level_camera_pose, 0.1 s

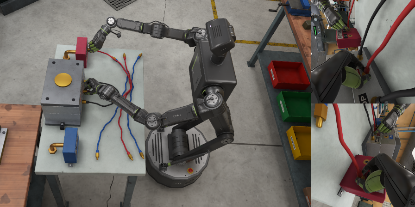R -198 1554 1399, -73 68 -4, 5 -1 -100, 2, tips 21 35 123, 16 59 124, 7 45 63, -11 43 55, -22 42 50. L -185 1561 1080, -74 67 -3, 3 -1 -100, 2, tips 22 -35 123, 16 -59 124, 6 -45 63, -10 -43 56, -22 -42 51. Base. Camera 1620, 12 83 55, 99 -14 0
R451889600427568496505499400002t500500500i500500500m500500500r500500500l500500500 L454890520426567497503499400002t500500500i500500500m500500500r500500500l500500500 B500500500

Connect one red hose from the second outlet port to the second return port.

R451889600426567496504499400000t498533483i506468482m500500499 L454891519426567497504499400000t498465482i506532483 B501500500
